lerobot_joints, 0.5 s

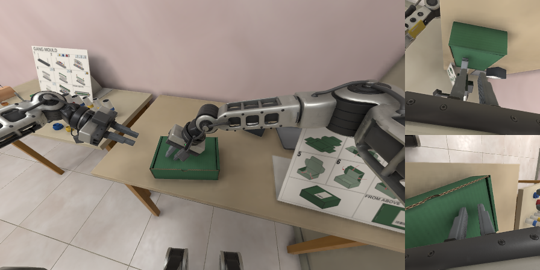R joints 86 13 -104 95 -90 40 80, 396 124 90, 1 58 -81, -1 81 58, 21. L joints 40 73 -45 99 -53 70 -80, 411 250 154, 4 -80 -60, 100 1 6, 22. Torso joints 406. Base. Head 3 46. Camera 119 3 481, 70 4 -72, 5 -100 0
{"right_j1.pos": 86.1, "right_j2.pos": 13.1, "right_j3.pos": -104.4, "right_j4.pos": 95.2, "right_j5.pos": -89.6, "right_j6.pos": 39.9, "right_j7.pos": 79.8, "right_grip.pos": 19, "left_j1.pos": 40.4, "left_j2.pos": 72.5, "left_j3.pos": -45.4, "left_j4.pos": 99.0, "left_j5.pos": -52.8, "left_j6.pos": 70.0, "left_j7.pos": -80.5, "left_grip.pos": 20, "t1.pos": 406.0, "forward.pos": 0.0, "left.pos": 0.0, "turn_left.pos": 0.0, "pan.pos": 2.9, "tilt.pos": 45.8}

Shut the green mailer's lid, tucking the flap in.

{"right_j1.pos": 88.5, "right_j2.pos": 13.6, "right_j3.pos": -103.8, "right_j4.pos": 96.4, "right_j5.pos": -86.7, "right_j6.pos": 40.9, "right_j7.pos": 80.5, "right_grip.pos": 20, "left_j1.pos": 51.0, "left_j2.pos": 70.6, "left_j3.pos": -51.5, "left_j4.pos": 105.1, "left_j5.pos": -70.6, "left_j6.pos": 68.9, "left_j7.pos": -29.3, "left_grip.pos": 20, "t1.pos": 405.5, "forward.pos": 0.0, "left.pos": 0.0, "turn_left.pos": 0.0, "pan.pos": 3.0, "tilt.pos": 45.7}
